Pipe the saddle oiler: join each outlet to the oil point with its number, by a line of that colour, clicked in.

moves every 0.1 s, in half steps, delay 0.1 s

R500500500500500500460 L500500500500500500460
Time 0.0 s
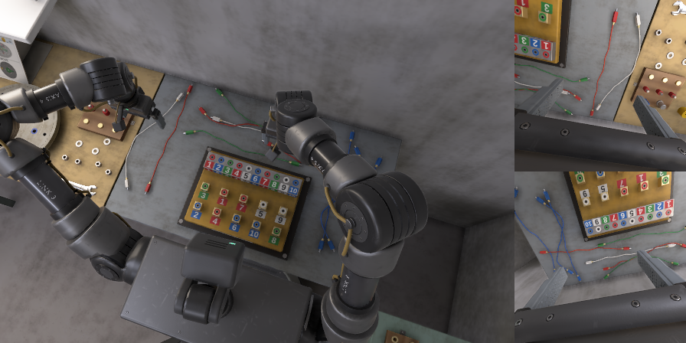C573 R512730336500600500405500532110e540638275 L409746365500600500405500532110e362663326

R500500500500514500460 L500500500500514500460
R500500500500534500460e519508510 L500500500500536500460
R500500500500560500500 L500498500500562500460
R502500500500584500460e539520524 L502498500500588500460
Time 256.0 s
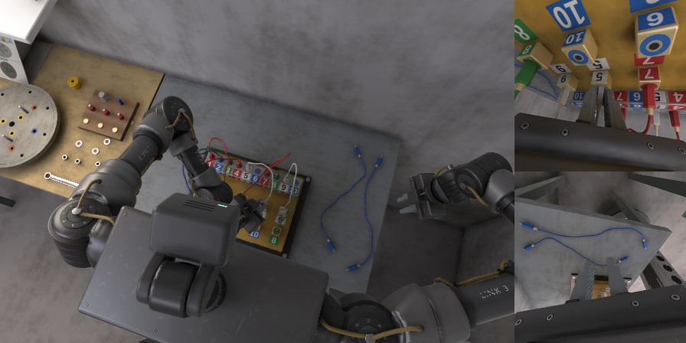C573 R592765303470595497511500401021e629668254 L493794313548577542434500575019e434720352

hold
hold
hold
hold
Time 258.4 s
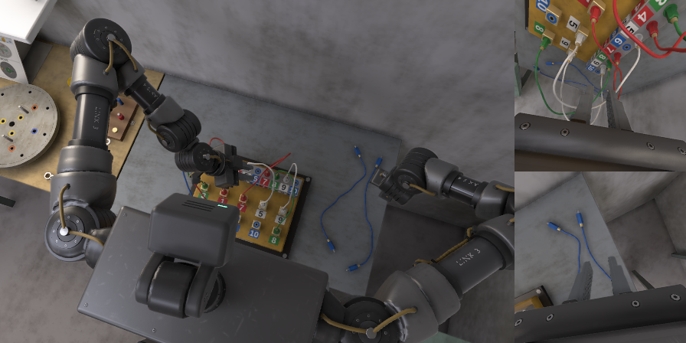C573 R586775324517594531588499452026e620676277 L484757330558582501499499600021e406664368

R491520531521468492500 L439464535499538510500e377480479
R492522533521468494500 L419462531501538512500e372490470
R490520537521468494500 L405462530503536512500e387478464
R488520540523468493500 L401464531503536512500e407462462
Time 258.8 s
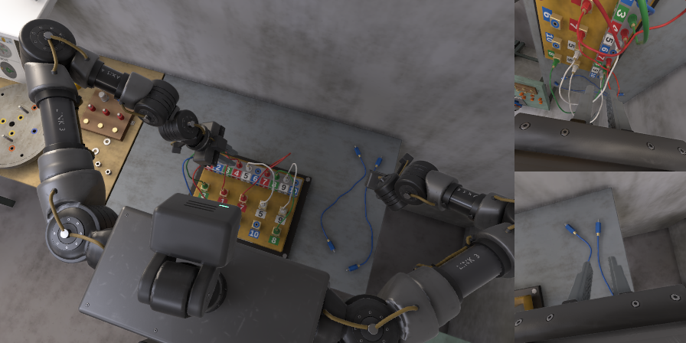C573 R584780331513587547596500473026e622683272 L469749338550586488525499597021e382660362

R490522541524468495500 L401472531503536514500e415480461
R492524541524466497500 L405482532503534514500
R493524543524466499500 L409500536505530512500
R491524545524466501500 L410520542505526510500
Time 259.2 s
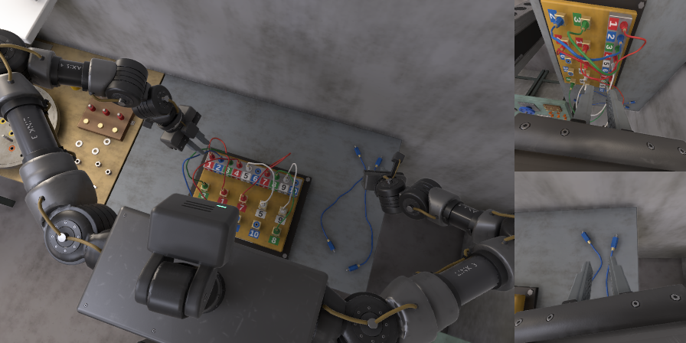C573 R582785339503578562600499496026e624691265 L449745345539590480548499588021e366657354

R491522543524468501500 L412538544505522510500e459526478
R489520543526468503500e493544487 L413548548505518510500
R488524541525468503500e489548489 L413554548505516510500
R490528537521470506500 L415552547507516509500e474534485
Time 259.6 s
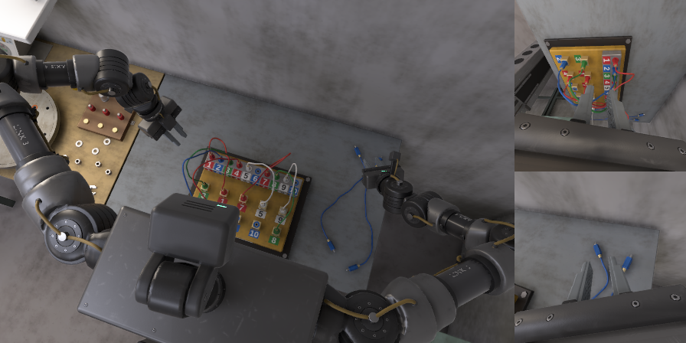C573 R580790348487567573598499518026e622700263 L431754354531593478559500581021e358661350

R493532529517476504500 L420550545507518509500
R496536521510484503500 L426548540505516508500
R495532513506492501500 L441536533505512506500
R499524506 L460524522504508504500
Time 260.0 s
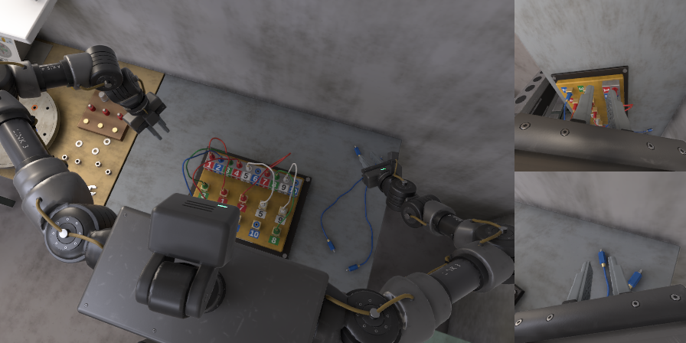C573 R578797353476560576595499531026e618707266 L415764363523595478568500573021e355667348

R498514500 L479512512
hold
hold
hold
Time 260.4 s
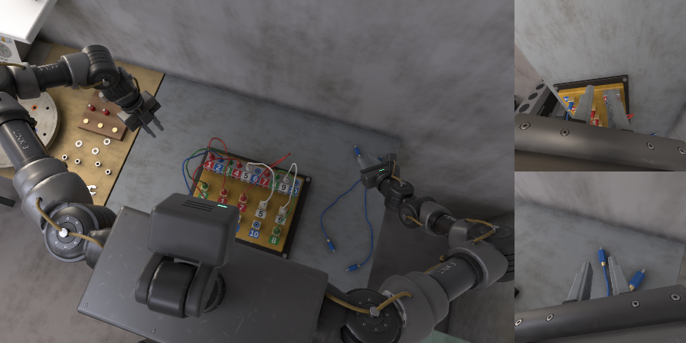C573 R578799353476560576595499531026e617708266 L413765364523595479569500572021e354667347

hold
R497506512
R493516525500500502500
R488526538500498502500
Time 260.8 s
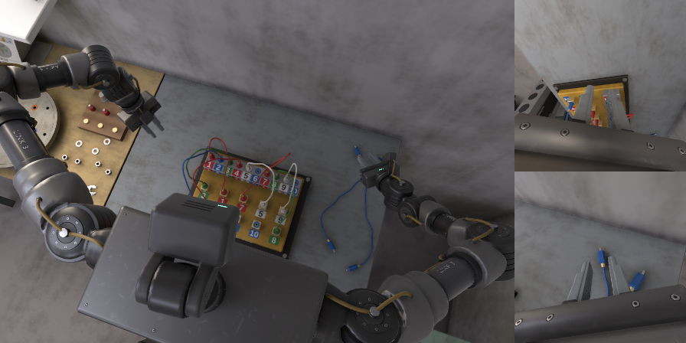C573 R578800355476560576595499531026e616710268 L413765364523595479569500572021e354667347

R486532542
R490534533
R494534519
R497526508
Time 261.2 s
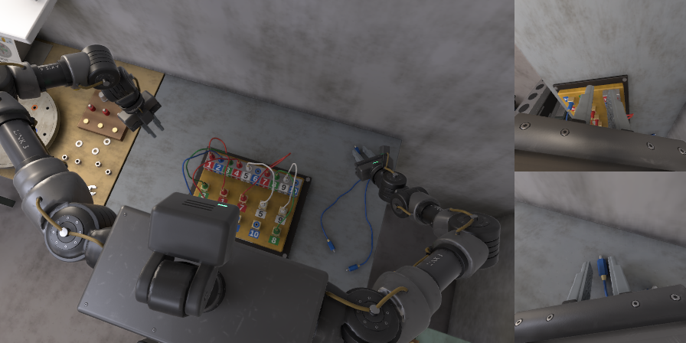C573 R576808362475560576595500532026e610716274 L413765364523595479569500572021e354667347

R498518502500500500500
R500508500
R500504500
hold
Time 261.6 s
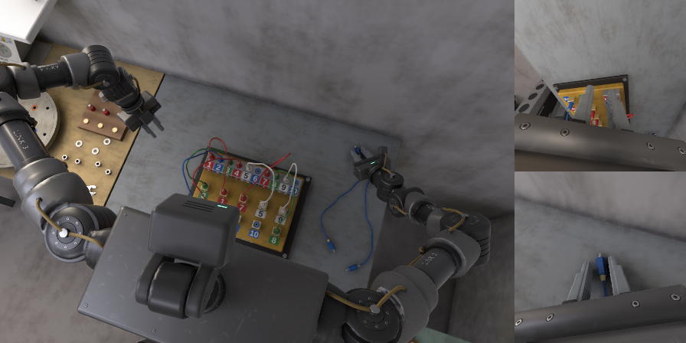C573 R575809362475560576595500532026e608718274 L413765364523595479569500572021e354667347

hold
R502502500500500500474
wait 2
R500502500
hold
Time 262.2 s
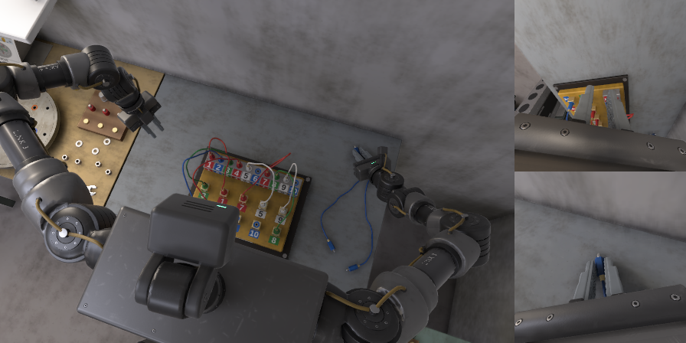C573 R575809362475559576595500532013e608718274 L413765364523595479569500572021e354667347

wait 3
R500494500
R500484500
R498468500498500500500
R494458501494502499500
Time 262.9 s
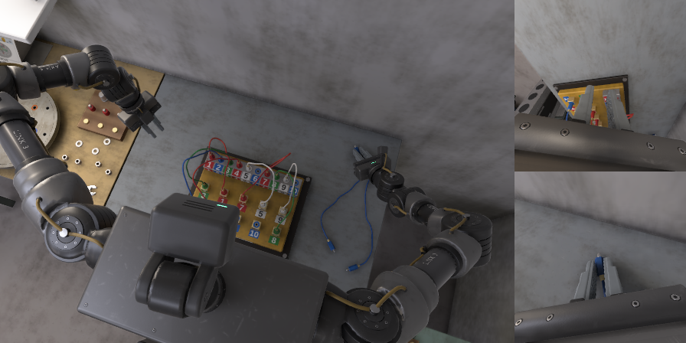C573 R575807362475560576595500532013e610715274 L413765364523595479569500572021e354667347

R486454500488506497500
R478454500481510494500e515446523
R468460501473512493500e504444538
R464466502469514493500e491446551
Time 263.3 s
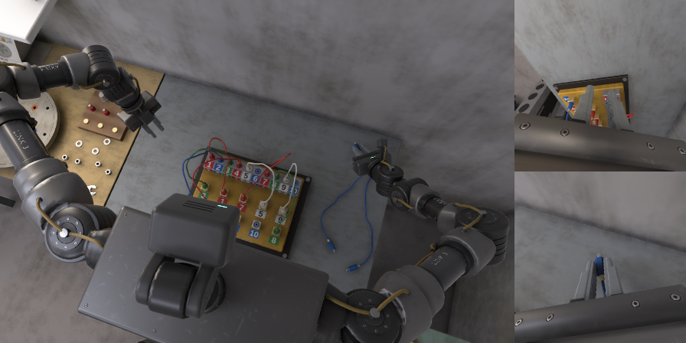C573 R571797362482570569597500525013e613705278 L413765364522595479569500572021e354667347

R460468502465516494500
R460468500465518492500
R462468500465518494500
R462468500463518496500
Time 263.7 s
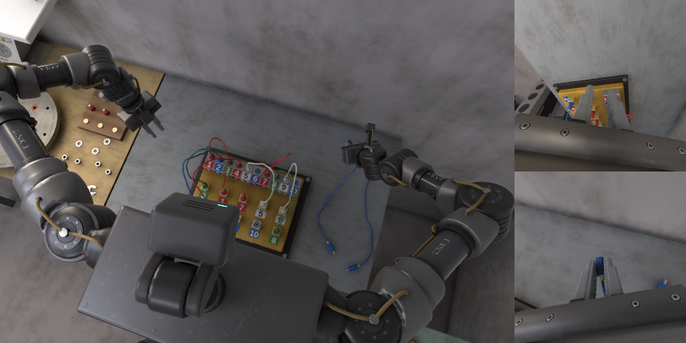C573 R564792362491583555599500515013e608695291 L413765364522595479569500572021e354667347

R462468500463518496500
R460466500461518496500
R460468500462518498500
R460468498464518500500
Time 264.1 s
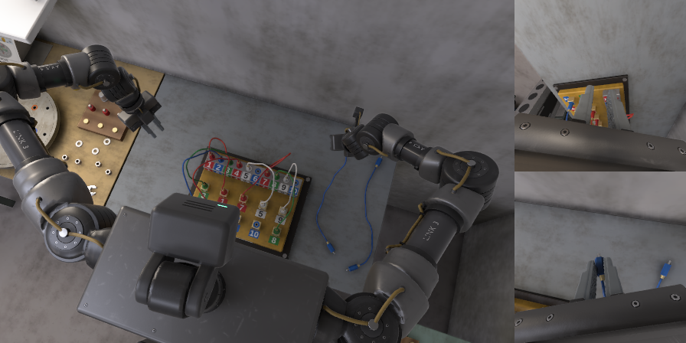C573 R556785363499594533600500503013e595688305 L413765364522595479569500572021e354667347

R453468497464518502500
R445470496464520502500
R433474493466522504500
R425478492466522504500e407482548
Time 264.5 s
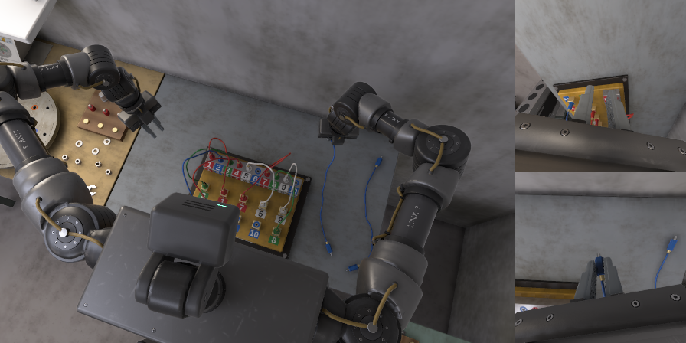C573 R546778362500600508599501489013e580684316 L413765364522595479569500572021e354667347

R417478493468522505500e399474549
R415476493469522507500e398468539
R415476491469522507500e395474530
R417478491469522509500e396488523
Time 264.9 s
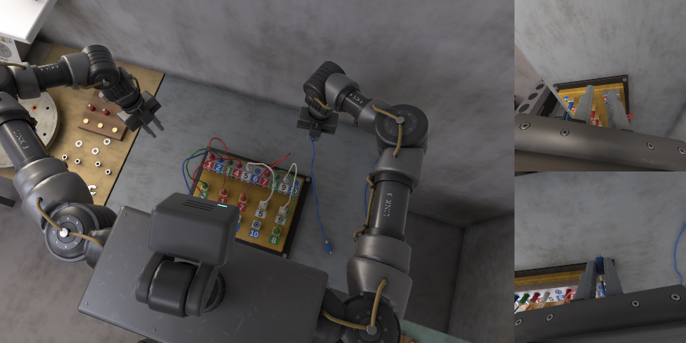C573 R529774360496599486596500473013e559678324 L413765364523595479569500572021e354667347

R416482489471522511500e403500517
R418490483471522513500e411510512
R417504473471520513500e416522505
R418520465471520515500e428540500
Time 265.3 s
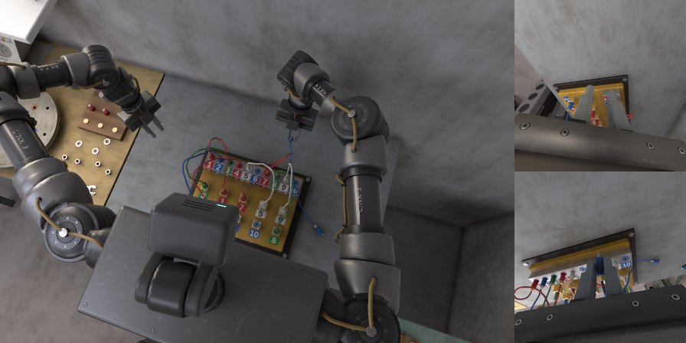C573 R512771358484593467591500458013e540680326 L413765364523595479569500572021e354667347

R423536456473518515500e451546495
R430546449475516515500e471550491
R442548452481514512500e485552490
R455546459487510509500e491546491
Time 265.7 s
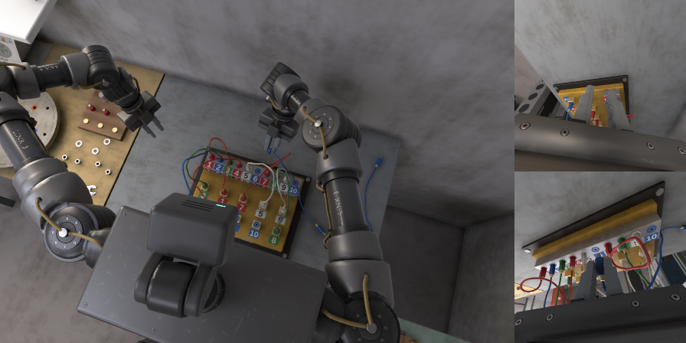C573 R496778348471583453585500447013e532690325 L413765364523595479569500572021e354667347

R470538467492504505500
R481532474
R488524483
R493516489
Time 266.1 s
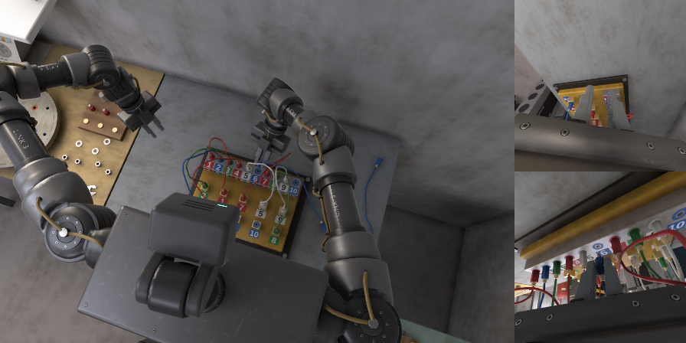C573 R490786342467580450583500445013e531696323 L413765364523595479569500572021e354667347

hold
hold
hold
hold
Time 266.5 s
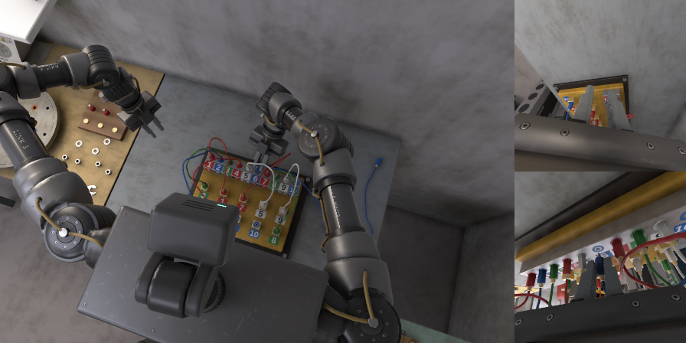C573 R490788341467580450583500445013e531697323 L413765364523595479569500572021e354667347

hold
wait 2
R500506498
R500512498
R500514498
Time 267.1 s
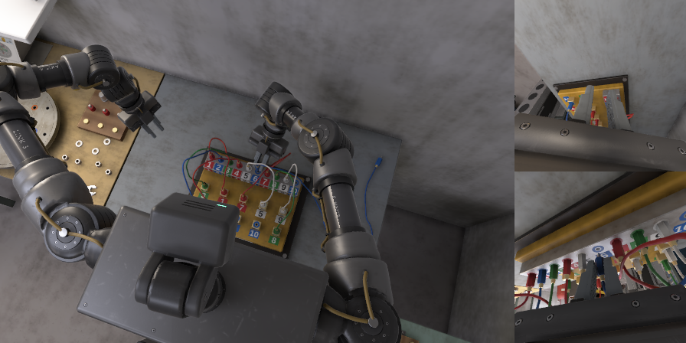C573 R490789341467580450583500445013e530698323 L413765364523595479569500572021e354667347

R500512500
R500514500
R500516500
hold
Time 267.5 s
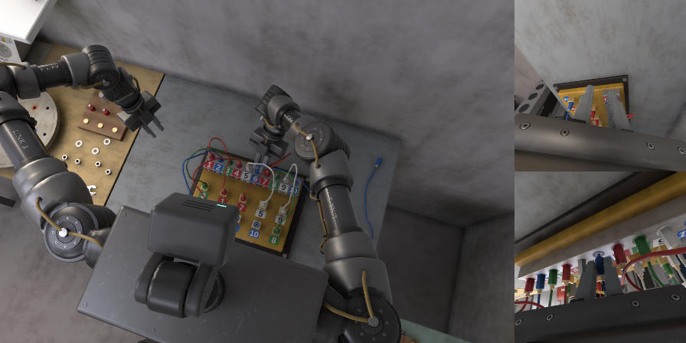C573 R490791341467580450583500445013e528699322 L413765364523595479569500572021e354667347

R500508500
hold
hold
R500512500
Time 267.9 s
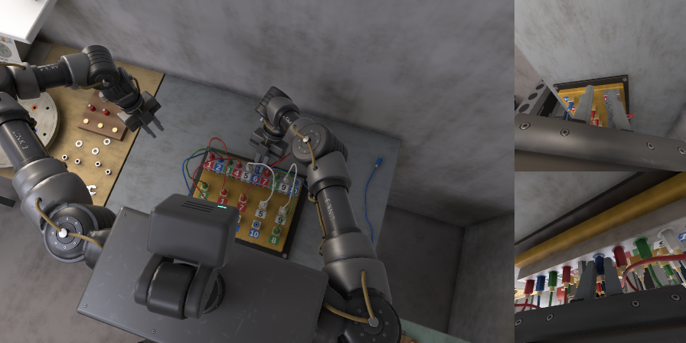C573 R490791341466580450583500445013e528700322 L413765364523595479569500572021e354667347

R500516500
R500520500
R500520500
R500518500
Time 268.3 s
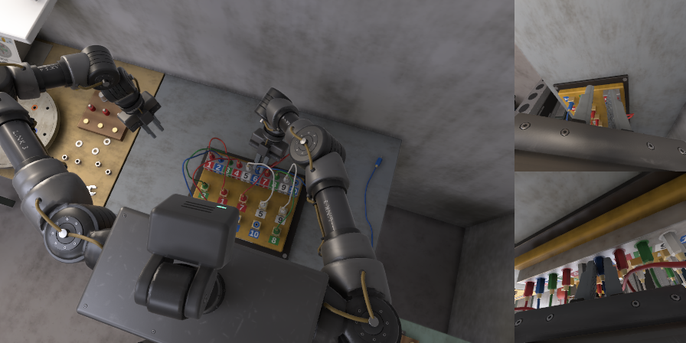C573 R490792341466579449583500445013e526701321 L413765364523595479569500572021e354667347

hold
hold
R500508500
R500498500
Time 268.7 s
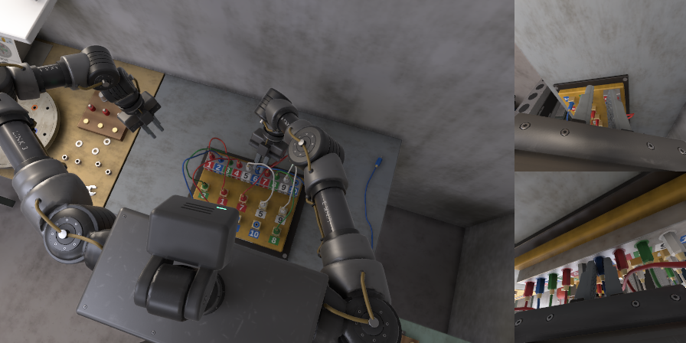C573 R490792341466580450583500445013e526701322 L413765364523595479569500572021e354667347

R500494500
hold
hold
hold
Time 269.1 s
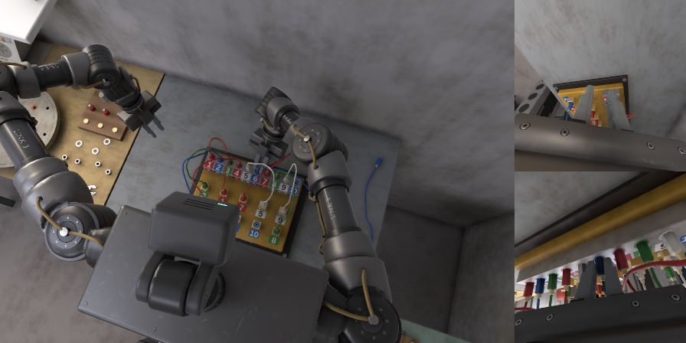C573 R490792341467580450583500445013e528700322 L413765364523595479569500572021e354667347

hold
R500496500500500502510
R500498500500500502504
hold
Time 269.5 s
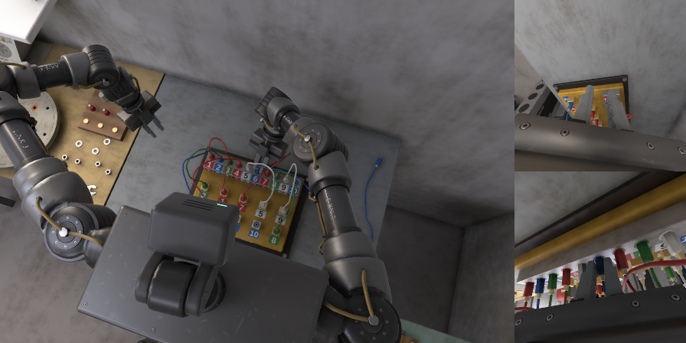C573 R490792341467580450583501445023e529700322 L413765364523595479569500572021e354667347

hold
hold
hold
hold
hold
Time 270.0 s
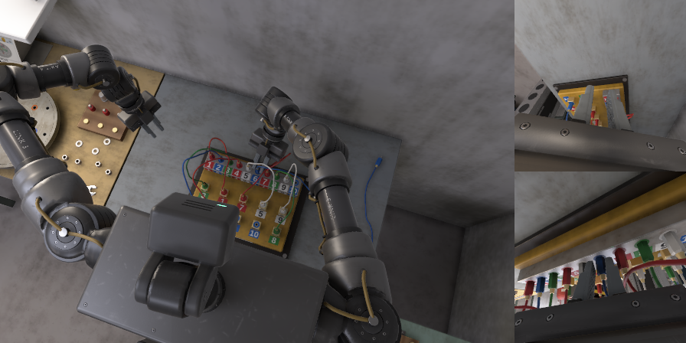C573 R490792341466580450583501445017e528700322 L413765364523595479569500572021e354667347

R502494502
R505486508
R510472515
R514460521500502500500
R519452526500504500500
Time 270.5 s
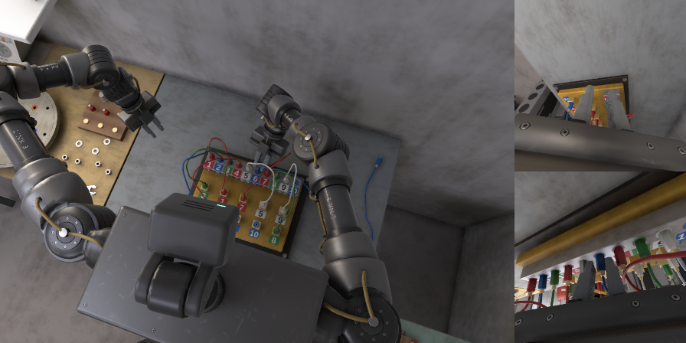C573 R491788343466580450583501445017e530696323 L413765364523595479569500572021e354667347

R521454530502506498500
R524464532506512495500
R524474532509520493500
R526486533511526491500
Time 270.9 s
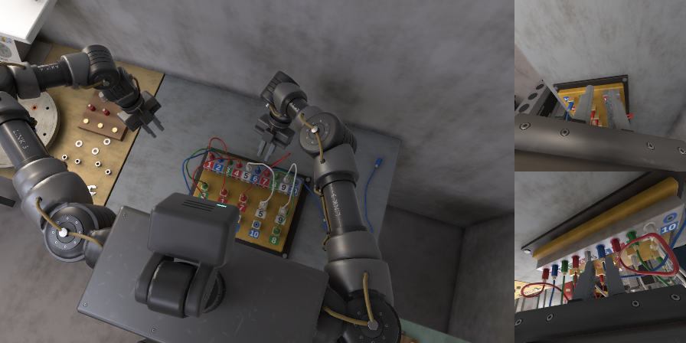C573 R496779350465583456578500437017e536691325 L413765364523595479569500572021e354667347

R528492537513532489500
R528496537513536487500
R528496535513536487500
R526496535511534487500
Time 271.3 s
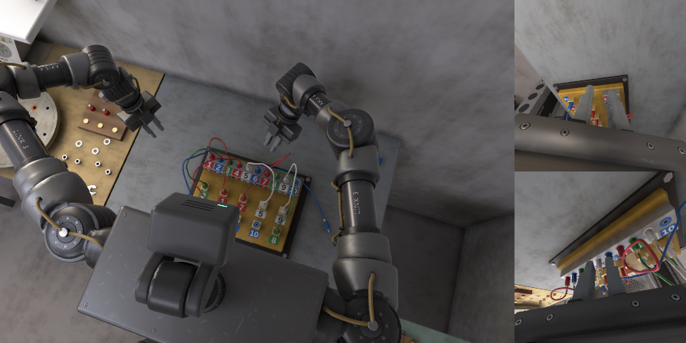C573 R501778357464589471563500422017e549690324 L413765364523595479569500572021e354667347

R526498535510534485500
R526498535510534483500
R526498535508534483500
R526496535506536483500
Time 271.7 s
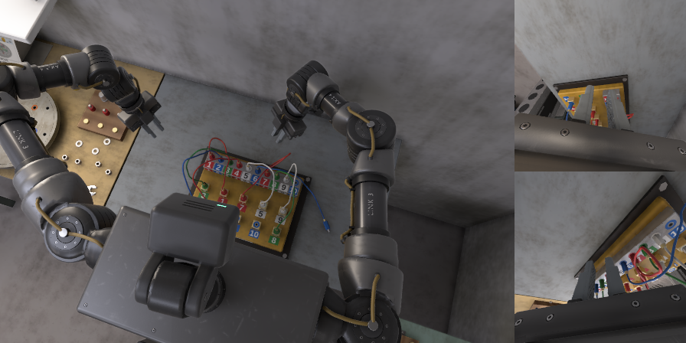C573 R506778364469594486542500409017e555689323 L413765364523595479569500572021e354667347

R530496535506536483500
R531498527506534481500
R536502518504534481500
R541504504502534482500
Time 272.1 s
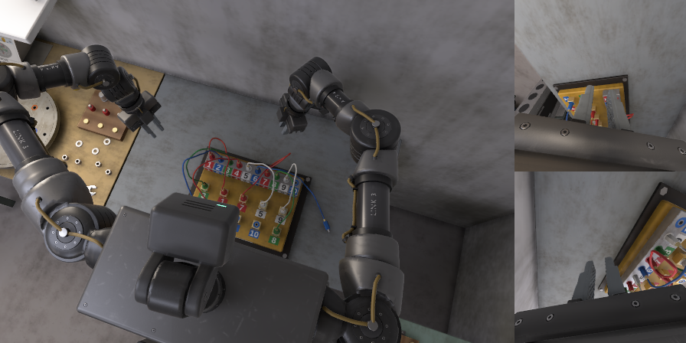C573 R512777371479598496518500402017e556689323 L413765364523595479569500572021e354667347

R548506493502534480500
R552510482500534480500
R556510476500534480500
R556510474498534480500e523496493
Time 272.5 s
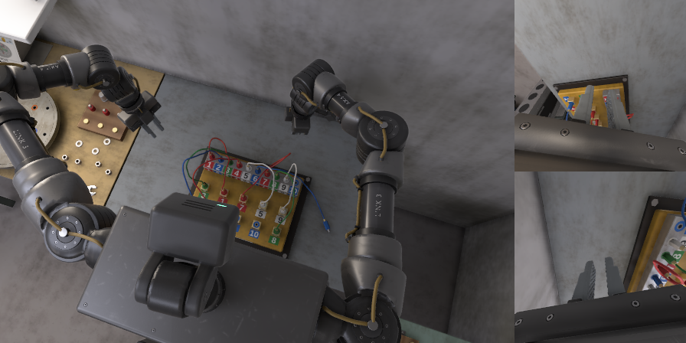C573 R524779368494600501490500400017e562690322 L413765364523595479569500572021e354667347

R556512474496534480500e512492499
R554512476494534481500e504486500
R554510476494534483500e502480504
R554510476494534483500e498478504
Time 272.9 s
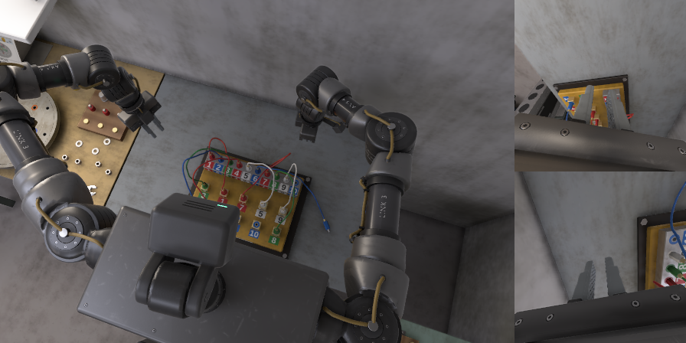C573 R535781363507600498466500406017e564687322 L413765364523595479569500572021e354667347

R556510474492534481500e492480503
R554510474490534483500e483482508
R554510474488534483500e482494504
R554510474488534483500e482502504
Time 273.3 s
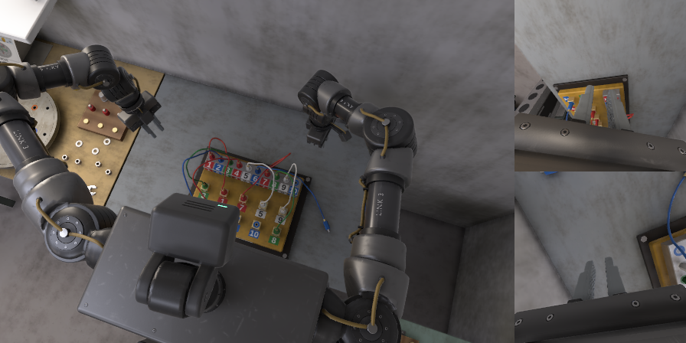C573 R545783359517598490447500415017e561684323 L413765364523595479569500572021e354667347

R554512474488534485500e483506506
R554510476486534485500
R554508474486534485500
R542510463484534486500
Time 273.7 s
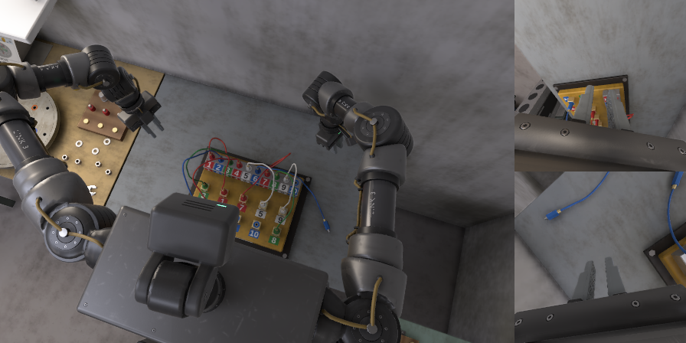C573 R558786353524594474426500433017e558687323 L413765364523595479569500572021e354667347

R525512455483534488500
R501512436481532488500e478520500
R479512420481532488500e488506503
R464512409479530488500e494500499
